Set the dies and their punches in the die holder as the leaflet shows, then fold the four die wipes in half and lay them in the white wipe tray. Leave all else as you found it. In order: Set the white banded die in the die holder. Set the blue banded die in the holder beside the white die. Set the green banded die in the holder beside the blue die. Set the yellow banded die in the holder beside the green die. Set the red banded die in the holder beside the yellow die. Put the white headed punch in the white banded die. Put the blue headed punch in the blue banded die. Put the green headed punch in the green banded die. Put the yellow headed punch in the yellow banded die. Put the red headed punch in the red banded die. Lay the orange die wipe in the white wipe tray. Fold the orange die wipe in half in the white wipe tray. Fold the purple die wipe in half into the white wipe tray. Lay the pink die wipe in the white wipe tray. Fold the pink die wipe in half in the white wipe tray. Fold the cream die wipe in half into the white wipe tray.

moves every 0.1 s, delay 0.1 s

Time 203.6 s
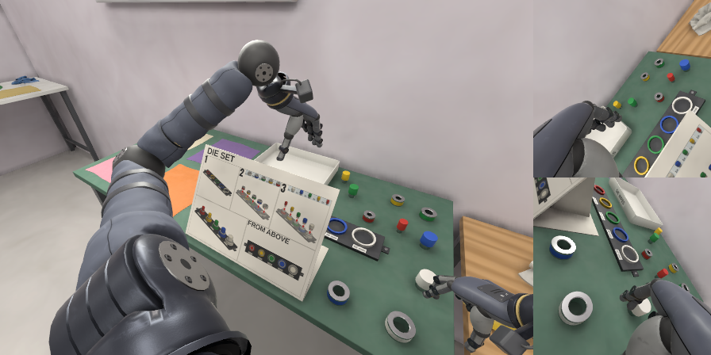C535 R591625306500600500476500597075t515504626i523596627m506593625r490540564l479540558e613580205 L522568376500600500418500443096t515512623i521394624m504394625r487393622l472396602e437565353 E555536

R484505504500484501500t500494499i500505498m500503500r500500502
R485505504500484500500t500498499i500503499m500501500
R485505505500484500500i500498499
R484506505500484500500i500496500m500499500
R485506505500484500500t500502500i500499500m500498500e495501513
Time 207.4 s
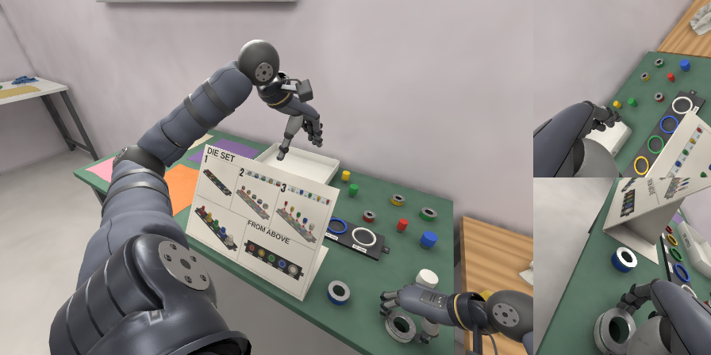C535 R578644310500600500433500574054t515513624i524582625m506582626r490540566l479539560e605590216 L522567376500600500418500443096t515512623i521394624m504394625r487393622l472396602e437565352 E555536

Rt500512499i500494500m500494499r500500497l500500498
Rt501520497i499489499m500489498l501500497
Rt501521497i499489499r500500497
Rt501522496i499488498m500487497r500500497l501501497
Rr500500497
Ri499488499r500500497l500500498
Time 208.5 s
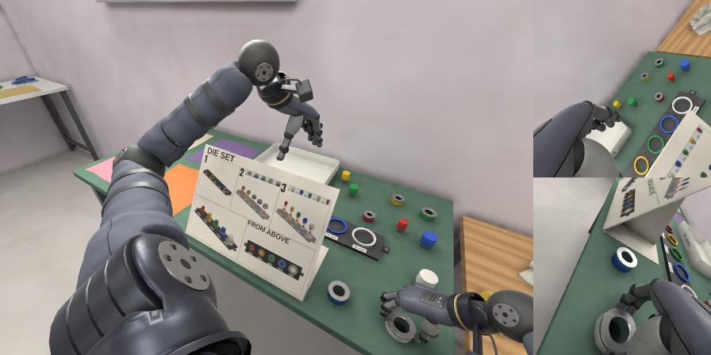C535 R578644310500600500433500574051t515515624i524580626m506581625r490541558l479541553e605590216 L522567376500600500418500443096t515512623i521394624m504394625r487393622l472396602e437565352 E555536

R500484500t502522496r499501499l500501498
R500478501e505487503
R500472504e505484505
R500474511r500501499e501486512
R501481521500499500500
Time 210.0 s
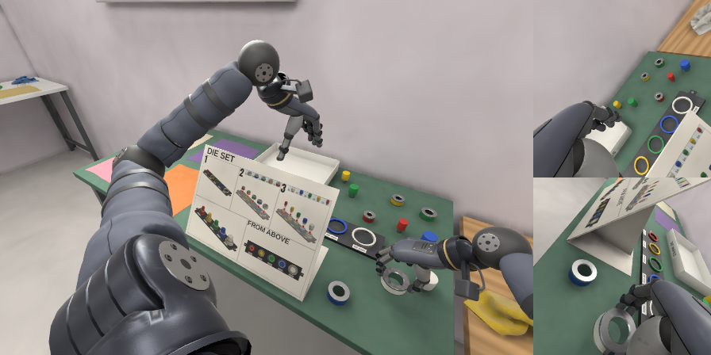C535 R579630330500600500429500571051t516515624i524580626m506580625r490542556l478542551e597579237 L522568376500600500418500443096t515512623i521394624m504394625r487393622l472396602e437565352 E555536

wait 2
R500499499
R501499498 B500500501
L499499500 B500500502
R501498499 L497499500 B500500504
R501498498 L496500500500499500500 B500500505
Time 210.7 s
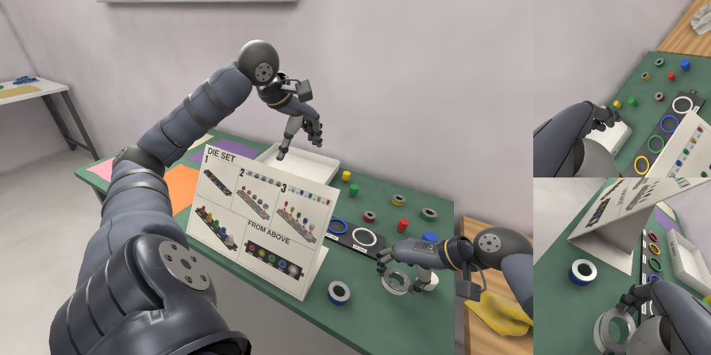C535 R579630330500600500429500571051t516515624i524580626m506580625r490542556l478542551e597579236 L521567376500600500418500443096t515512623i521394624m504394625r487393622l472396602e436565352 E555536

R502498498500501500500 L496500500 B500500507
R503499497 L497500500 B500500508
R504499496500501500500 L497500500 B500500508
R506499495500502500500 B500500509
R506498494 L498499499500499500500 B500500511
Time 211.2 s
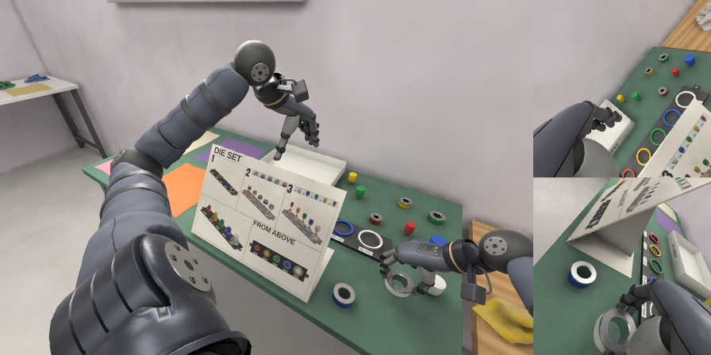C535 R582630328500600500431500572051t516515624i524580626m506580625r490542556l478542551e599580234 L520568377500600500418500443096t515512623i521394624m504394625r487393622l472396602e436566352 E555536

R506498493500502500500 L497499499e501506500 B500500512
R507498493 L496500500e503508500 B500500512
R508499492500502500500 L497500500e502505500 B500500513
R509499491500503500500 L498500500500499500500e501503500 B500500515
R510499491500503500500 L497499500e501503500 B500500516
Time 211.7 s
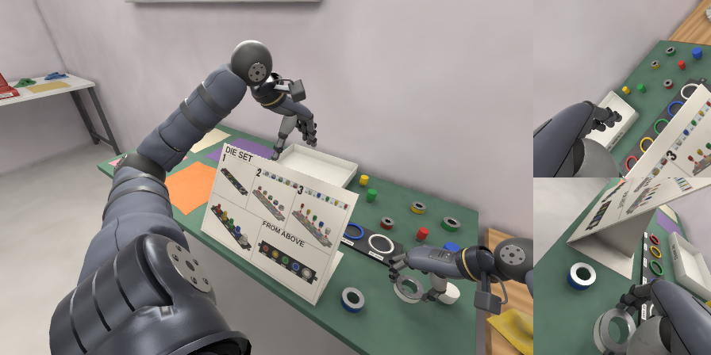C535 R586630324500600500434500575051t516515624i524580626m506580625r490542556l478542551e602580229 L518568377500600500419500441096t515512623i521394624m504394625r487393622l472396602e437569352 E555536

R510498491500503500500 L497499499e502503500 B500500517
R510498489500503500500 L497500500 B500500517
R511499488500503500500 L498500500 B500500518
R512499487500503500500 L498500499 B500500519
R512499487500504500500 L498499499500499500500 B500500520
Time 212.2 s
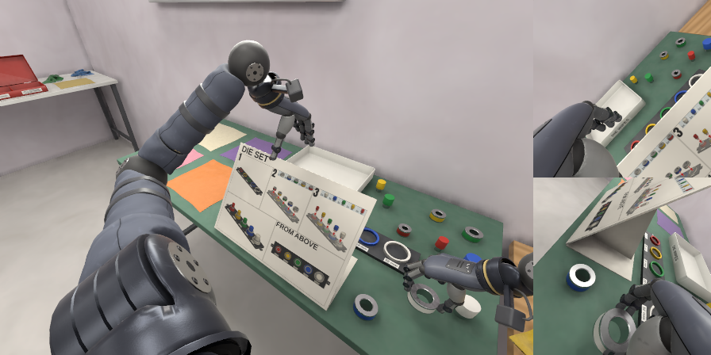C535 R592630318500600500438500579051t516515624i524580626m506580625r490542556l478542551e606581222 L517568377500600500419500441096t515512623i521394624m504394625r487393622l472396602e437571352 E555536

R512498486500504500500e509497484 L498499500 B500500520
R512498485500504500500 L497499500 B500500521
R513498485500504500500 L497500500 B500500522
R513499484500504500500 B500500522
R513499483500504500500 B500500522
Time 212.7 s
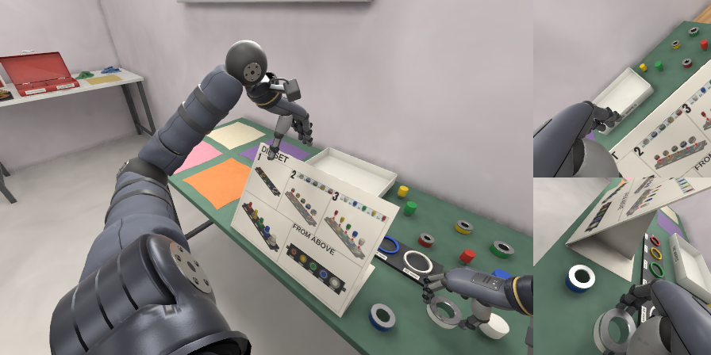C535 R599630310500600500445500583051t516515624i524580626m506580625r490542556l478542551e610580213 L516568377500600500420500440096t515512623i521394624m504394625r487393622l472396602e437572351 E555536

R513499483500504500500 L498499499 B500500523
R513499482500504500500 B500500524
R513498482500505500500 L498500500 B500500524
R513498481500505500500 L498500500500499500500e501503500 B500500524
R513498481500505500500e506496479 L499500500e502503500 B500500524
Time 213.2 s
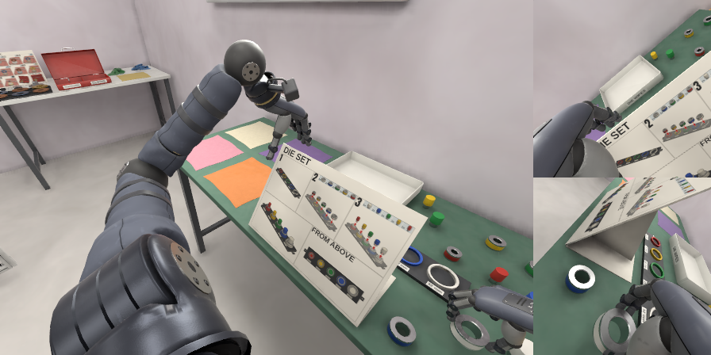C535 R606630300500600500452500588051t516515624i524580626m506580625r490542556l478542551e613581202 L515568378500600500420500440096t515512623i521394624m504394625r487393622l472396602e437573351 E555536

R513499480500505500500t500522496m500489498r500501499e505496479 Le503501501 B500500525
R512499480500505500500e504497479 B500500525
R511499479500504500500 B500500525
R512498479500505500500 B500500524
R512498478500505500500 B500500524
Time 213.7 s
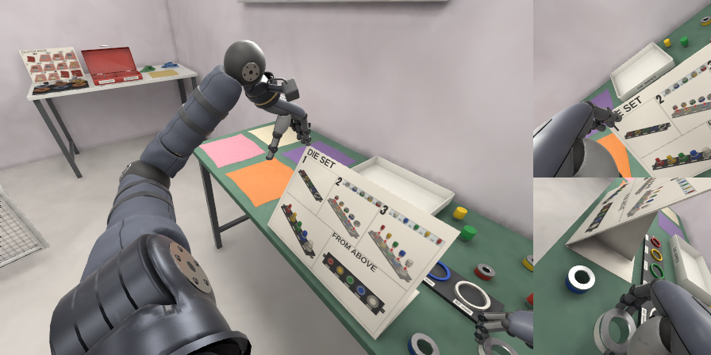C535 R613630289500600500461500592051t515515624i524580626m506581626r490543556l478542551e615579189 L515568378500600499420500440096t515512623i521394624m504394625r487393622l472396602e438573351 E555536

R511499478500505500500 B500500524
R510499479499505500500 B500500525
R510499479499505500500 B500500524
R509499478500504500500 B500500524
R509499478500504500500 L500500499 B500500523
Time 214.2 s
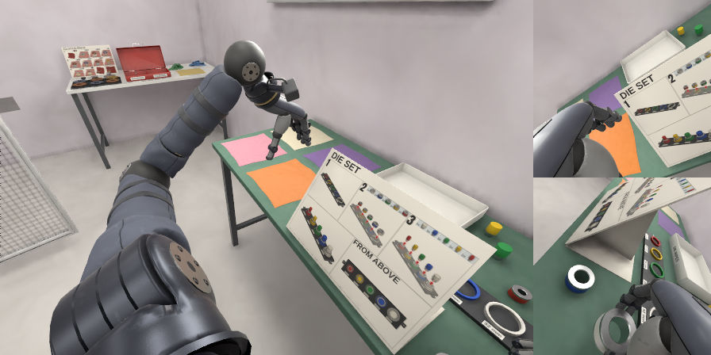C535 R619630277500600500470500595051t515515624i524580626m506581626r490543556l478542551e615579177 L515568378500600499420500440096t515512623i521394624m504394625r487393622l472396602e438573351 E555536

R509498478500505500500t503522496 L501499499 B500500523
R508498478500505500500e498494478 L501499499 B500500522
R507499479500505500500e498493480 B500500522
R507499480500504500500 L501500500500501500500 B500500521
R506499480500504500500 L501500500 B500500520
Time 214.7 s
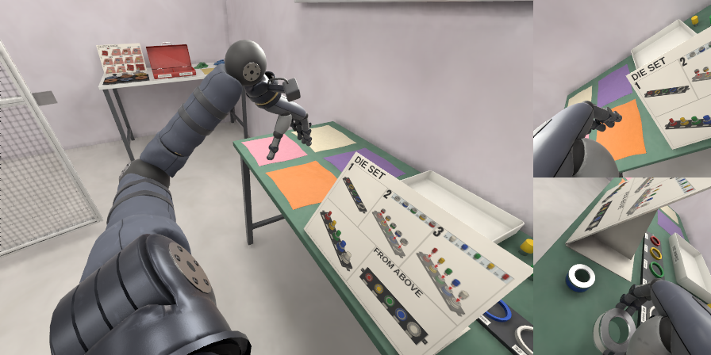C535 R623630265500600500478500598051t516515624i524580626m506581626r490543556l478542551e613576165 L516568377500600500420500440096t515512623i521394624m504394625r487393622l472396602e438572352 E555536

R506498480500504500500 L501500499 B500500520
R505498480500504500500 L501500499 B500500520
R505499481500504500500 L501500499 B500500519
R504499482500504500500 L502500499 B500500517
R504499482500504501500 B500500516
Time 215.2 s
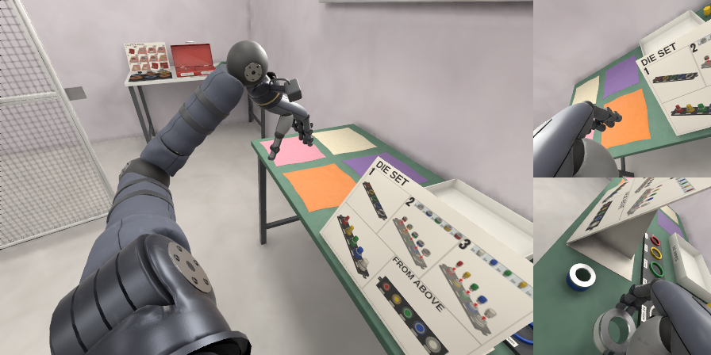C535 R626630254501600500486500599051t516515624i524580626m506581626r490543556l478542551e610574155 L517568377500600500420500440096t515512623i521394624m504394625r487393622l472396602e438572352 E555536

R504499483500504501500 L502499500501501500500 B500500516
R503499484500503500500 L502499500 B500500515
R502498485500503500500 L501500499e498494500 B500500514
R502498486500503500500 L501500499 B500500513
R503498486500503500500 L502500499 B500500512
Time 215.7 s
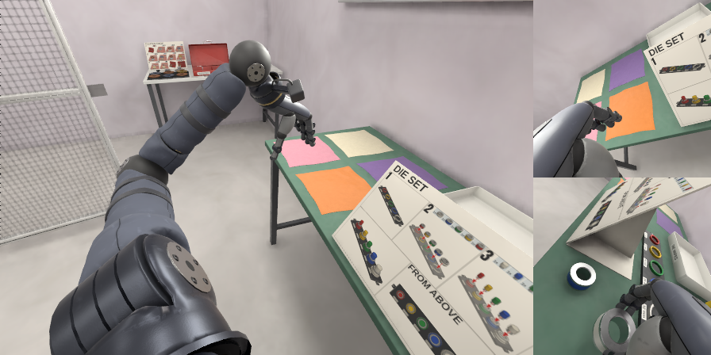C535 R628630246500600500493500600051t516515624i524580626m506581626r490543556l478542551e607572147 L518567377500600500419500441096t515512623i521394624m504394625r487393622l472396602e437570352 E555536

R502499487500503500500 L503500500500501500500 B500500510
R501499488500502500500 L503500500 B500500509
R501499489500502500500 L502499499 B500500509
R501499491 L501499499 B500500508
R501499492500502500500 L502500499e498495500 B500500506
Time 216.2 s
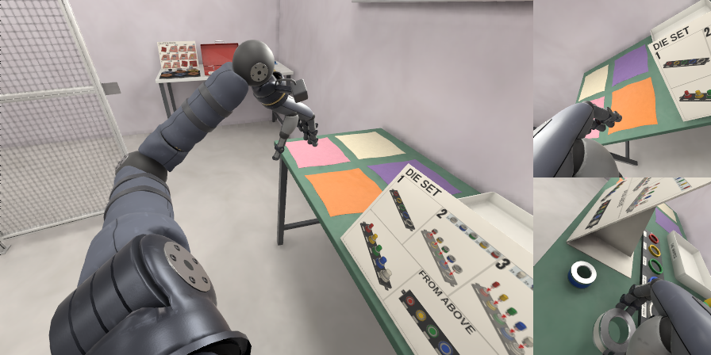C535 R629630240500600500497500600051t516515624i524580626m506581626r490543556l478542551e604571142 L519567377500600500419500442096t515512623i521394624m504394625r487393622l472396602e437568352 E555536

R501498493 L503500500500501500500e498494500 B500500505
R501498494500501500500 L503500499e498496500 B500500504
R500499495 L502500499
R500499496500501500500 L502500499 B500500501
R500499497 L503499500
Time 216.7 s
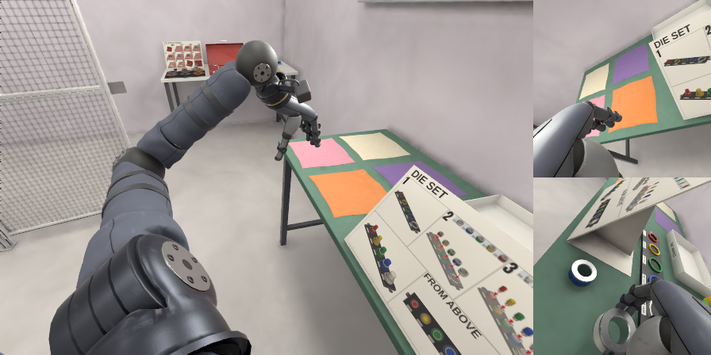C535 R629630236500600500499500600051t516515624i524580626m506581626r490543556l478542551e603569140 L521568376500600500418500443096t515512623i521394624m504394625r487393622l472396602e437566352 E555536

R500499497t500522496 L502499500500501500500
L501500500e500497500
Le497498499
hold
hold
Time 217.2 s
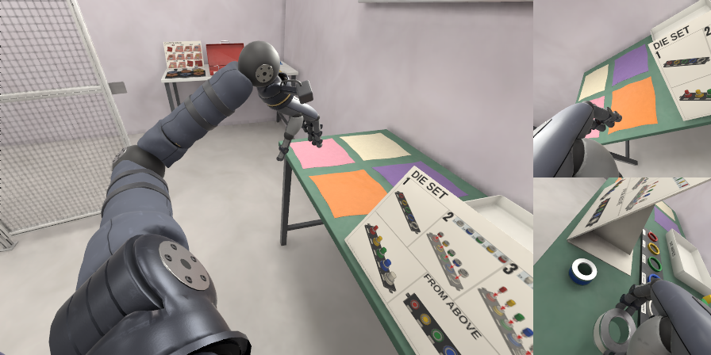C535 R629630236500600500499500600051t515515624i524580626m506581626r490543556l478542551e603569139 L522568376500600500418500443096t515512623i521394624m504394625r487393622l472396602e437565352 E555536

hold
E495500
E477501
E448504
E415507
E385509
E363511
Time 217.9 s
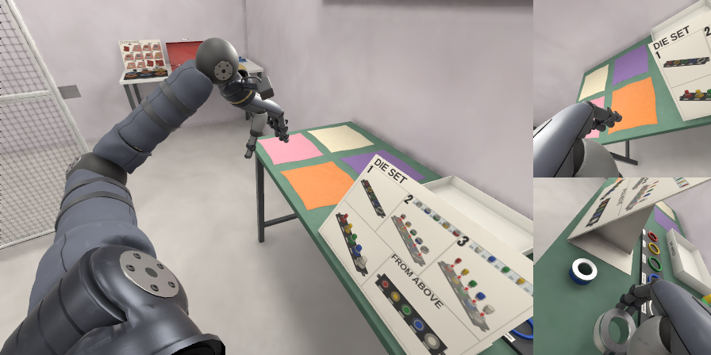C536 R624630267500600500475500597051t515515624i524580626m506581626r490543556l478542551e622569167 L485567377500600500434500425096t515512623i521394624m504394625r487393622l472396602e409565333 E541537

E351512
Rt502522496i498488498 E350512
E359511
E378510
E406508
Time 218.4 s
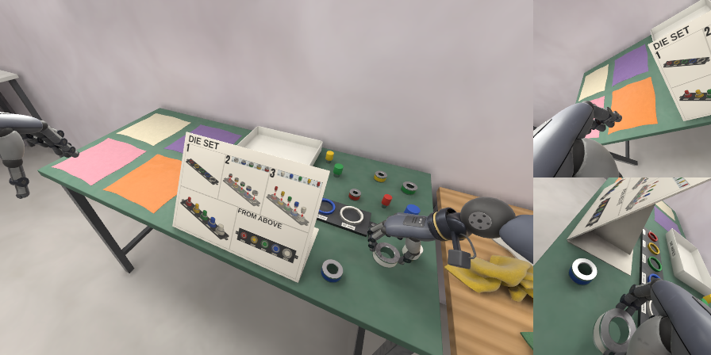C540 R561629344500600500414500550051t515515624i523580625m506581626r490543556l478542551e630568272 L385566324500600500507500400096t515512623i521394624m504394625r487393622l472396602e362564239 E496541

E441505
hold
hold
hold
hold
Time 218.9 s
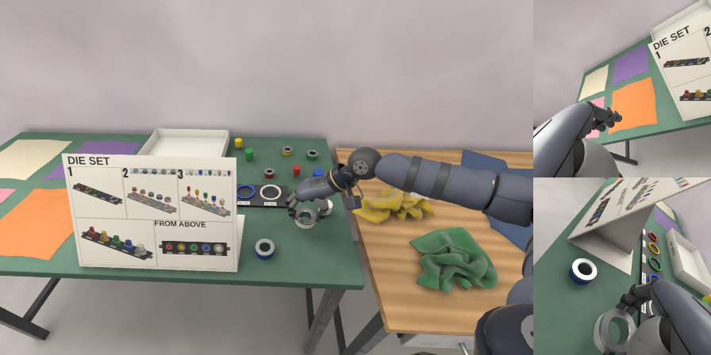C541 R528628357500600500403500526051t515515624i523580625m506581626r490543556l478542551e615567306 L364566290500600500533500406096t515512623i521394624m504394625r487393622l472396602e365563202 E480542

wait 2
R498499502
R496499505t503528494i499486498m500486497
R493499511500499500500t503529493i499485498m500485496
R489499517500498500500
R485499523500497500500t502529493
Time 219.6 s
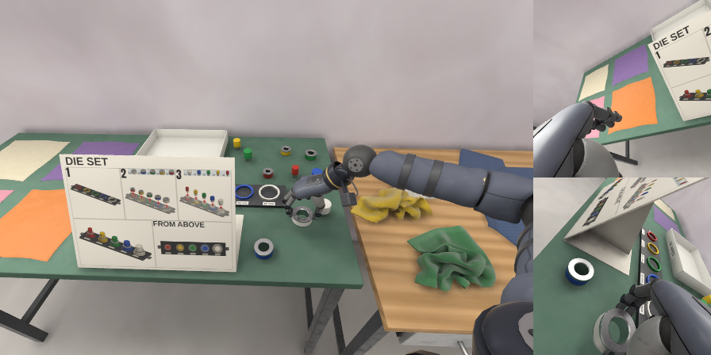C541 R526628360500600500403500525050t516515624i524580625m506580626r490543556l478542551e611569310 L364566290500600500533500406096t515512623i521394624m504394625r487393622l472396602e365563202 E480542

R482500528501497500500
R481500530501497500500
R481500529500497500500
R481499529500498500500
R482499529501498500500
